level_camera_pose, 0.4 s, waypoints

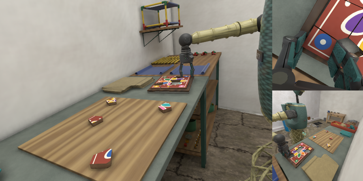R 313 304 1139, 0 100 1, -99 0 11, 57. Base. Camera 344, -4 31 95, 99 13 0
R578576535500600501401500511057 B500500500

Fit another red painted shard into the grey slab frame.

R578576535500600501401499511072
